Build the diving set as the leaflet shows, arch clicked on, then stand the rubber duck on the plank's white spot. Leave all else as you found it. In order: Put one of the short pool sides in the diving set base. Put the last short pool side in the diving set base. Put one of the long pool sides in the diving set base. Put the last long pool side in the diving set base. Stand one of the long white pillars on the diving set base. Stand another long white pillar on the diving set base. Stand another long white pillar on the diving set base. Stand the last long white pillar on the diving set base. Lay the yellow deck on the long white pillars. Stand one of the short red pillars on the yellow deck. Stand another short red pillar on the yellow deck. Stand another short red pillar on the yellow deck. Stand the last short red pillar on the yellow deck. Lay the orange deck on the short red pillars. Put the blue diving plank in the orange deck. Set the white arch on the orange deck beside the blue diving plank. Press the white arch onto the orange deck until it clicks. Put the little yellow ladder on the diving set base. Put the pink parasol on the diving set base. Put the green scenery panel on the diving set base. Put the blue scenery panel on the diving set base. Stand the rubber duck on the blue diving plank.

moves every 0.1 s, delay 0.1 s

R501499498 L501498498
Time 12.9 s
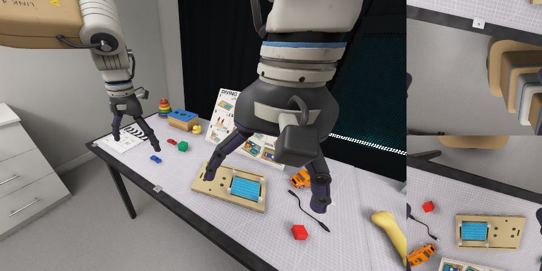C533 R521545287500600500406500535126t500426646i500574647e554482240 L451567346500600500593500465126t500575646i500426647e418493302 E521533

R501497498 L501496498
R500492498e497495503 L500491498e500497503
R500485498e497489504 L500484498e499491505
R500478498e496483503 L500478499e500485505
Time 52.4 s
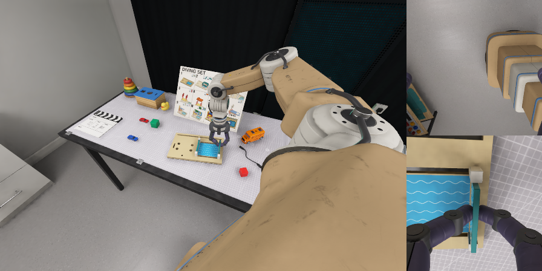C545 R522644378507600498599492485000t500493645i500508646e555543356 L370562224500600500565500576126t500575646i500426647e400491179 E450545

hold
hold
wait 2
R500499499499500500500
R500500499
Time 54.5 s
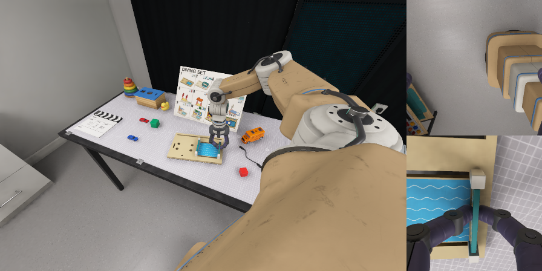C545 R522649378507600497598492485000t500493645i500508646e553546356 L370562224500600500565500576126t500575646i500426647e400491179 E450545

R500498499
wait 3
Rt500520489i500465476
Rt500506497i500488495
Rt500499500i500501500
Rt500497500i500503500
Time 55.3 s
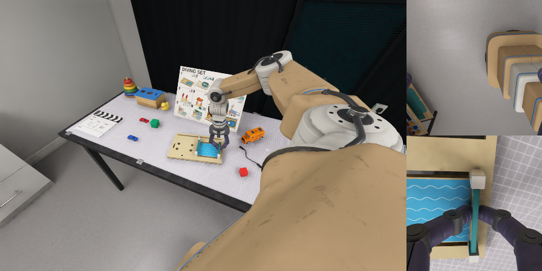C545 R522648378507600497599492485001t500492645i500509646e553546356 L370562224500600500565500576126t500575646i500426647e400491179 E450545

Rt500496500i500504500
hold
hold
Rt500499500i500502500
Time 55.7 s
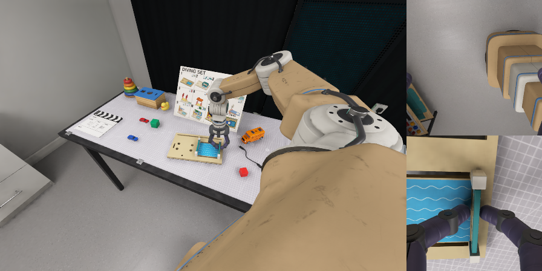C545 R522648378507600497599492485008t500488645i500513647e553546356 L370562224500600500565500576126t500575646i500426647e400491179 E450545

R501496498t500498500
R501486498
R501477500501503501500t500499501
R504479503503514502500t500499501
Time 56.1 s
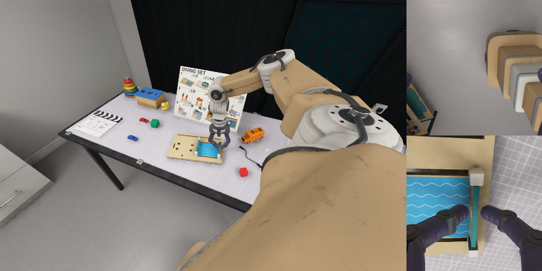C545 R522645378507600497598493484012t500486645i500514647e554545356 L370562224500600500565500576126t500575646i500426647e400491179 E450545

R507486505504524504500
R509491506505529504500
R509493506506530505500
R509494506506530505500
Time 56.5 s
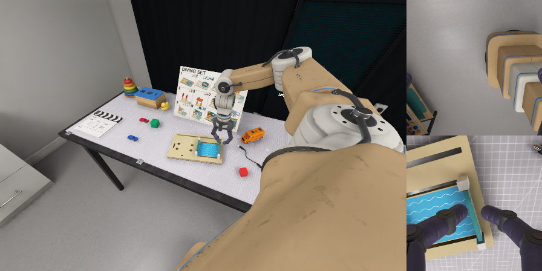C545 R525640381502600502587500451013t500485646i500515647e562543355 L370562224500600500565500576126t500575646i500426647e400491179 E450545

R509493506505530504500
R508493506506530504500
R508493506506529505500
R508493506506529505500
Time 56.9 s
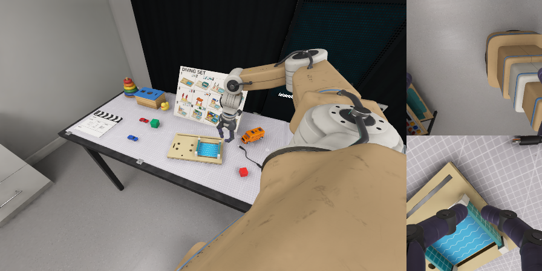C545 R528638384498599511558510419013t500485646i500515647e570543353 L370562224500600500565500576126t500575646i500426647e400491179 E450545

R508493506506529505500
R508494505505527504500
R506495504504522503500
R504496503503516502500
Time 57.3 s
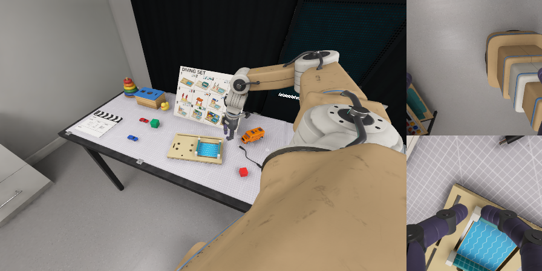C545 R531636388498598520520520404013t500485646i500515647e575543351 L370562224500600500565500576126t500575646i500426647e400491179 E450545

R503496501502510502500
R502497500501505501500
R501498499501502500500
hold
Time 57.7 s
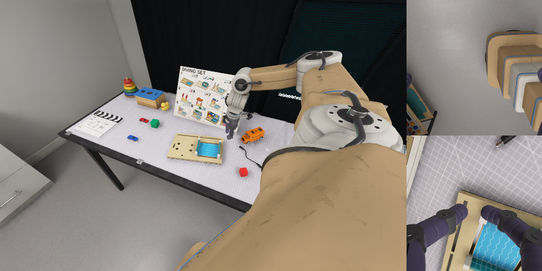C545 R533635389498598522507522403013t500485646i500515647e576543350 L370562224500600500565500576126t500575646i500426647e400491179 E450545

hold
B499499499
B494496491
B484492477
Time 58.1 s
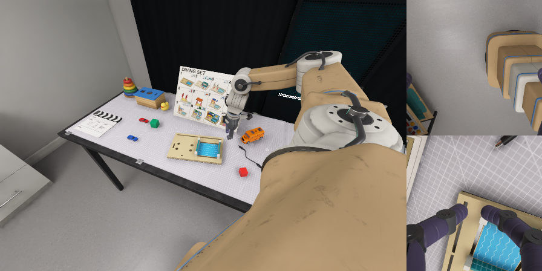C545 R533635389499597523506523403013t500485646i500515647e576543350 L370562224500600500565500576126t500575646i500426647e400491179 E450545

B474486461
B465481447
B457478437
B452476430
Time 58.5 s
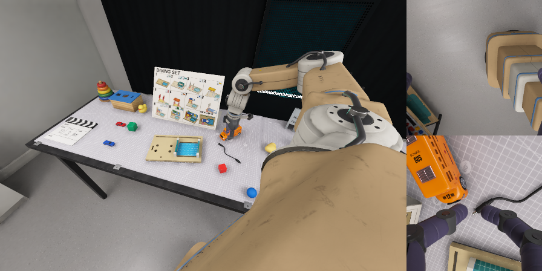C545 R533635388499597523506523403013t500485646i500515647e572543352 L371562224500600500565500576126t500575646i500426647e399491175 E450545

B451475428
B450475427
B453476431
B459479440
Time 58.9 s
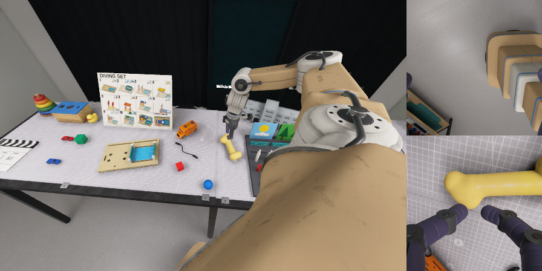C545 R533635388498597522506523403013t500485646i500515647e570543352 L370562224500600500565500576126t500575646i500426647e398491176 E450545

B468483453
B478488468
B488493483
hold
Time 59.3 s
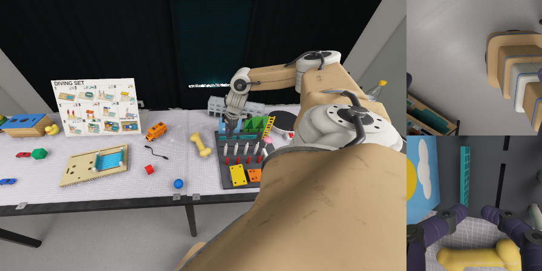C545 R531635389498597523506523403013t500485646i500515647e574543350 L369562224500600500565500576126t500575646i500426647e398491179 E450545

hold
hold
hold
hold
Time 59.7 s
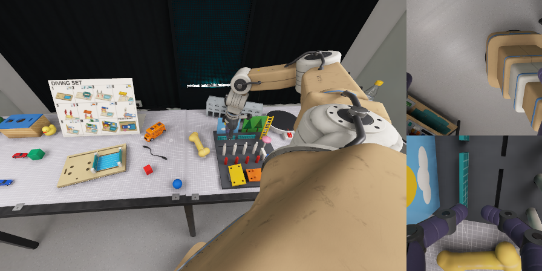C545 R532635389499597523506523403013t500485646i500515647e576543350 L370562224500600500565500576126t500575646i500426647e400491179 E450545

hold
hold
R500501507
R501505515
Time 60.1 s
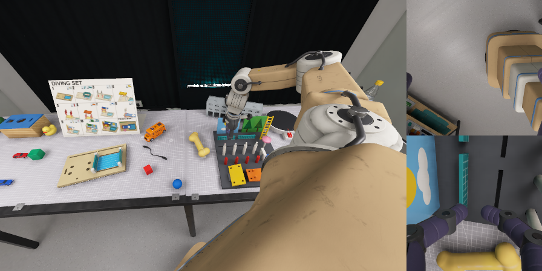C545 R532635389498597523506523403013t500485646i500515647e576543350 L370562224500600500565500576126t500575646i500426647e400491179 E450545

R502514517
R501520513500501500500
R501520507
R500516501
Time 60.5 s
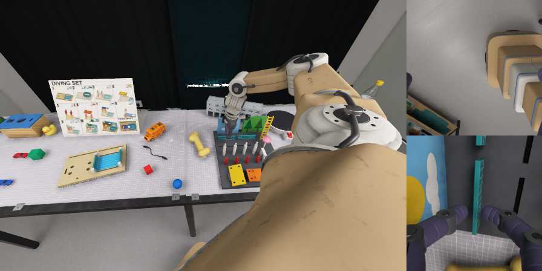C545 R533642396499598522506522403013t500485646i500515647e571545352 L370562224500600500565500576126t500575646i500426647e400491179 E450545

R500512499
R500509498
R500504499
R501500499
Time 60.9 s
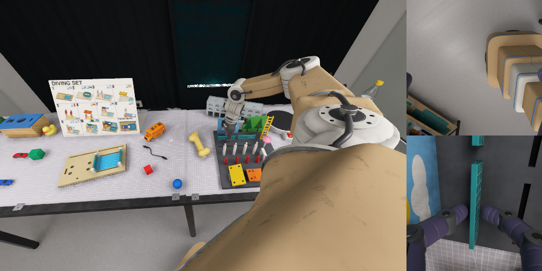C545 R533648396499598522506522403013t500485646i500515647e569547353 L370562224500600500565500576126t500575646i500426647e400491179 E450545

hold
Rt500505500i500495500
hold
Rt500506500i500495500
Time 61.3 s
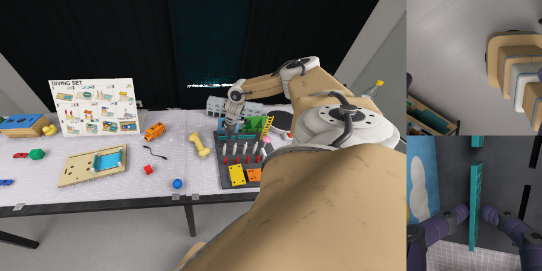C545 R533648396499597522506522403011t500486646i500514647e569548353 L370562224500600500565500576126t500575646i500426647e400491179 E450545

Rt500505500i500495500
Rt500506497i500491496
Rt500518490i500473485
Rt500528481i500459470
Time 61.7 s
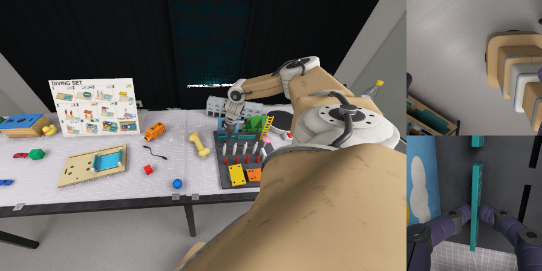C545 R533648396499597522506522403002t500491646i500510647e569548353 L370562224500600500565500576126t500575646i500426647e400491179 E450545

Rt500531478i500457465
Rt500531479i500457466
hold
hold
R499489499
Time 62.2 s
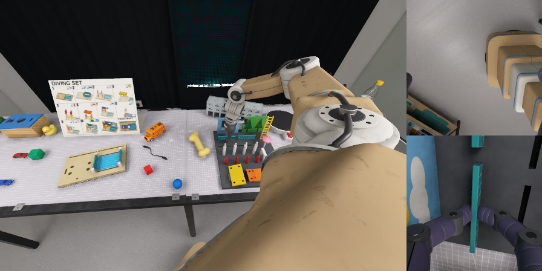C545 R533648396499598522506522403000t500493645i500508646e569548352 L370562224500600500565500576126t500575646i500426647e400491179 E450545

R499481498500501500500
R500476493497505500500
R502476487493509500500
R502477484491513501500
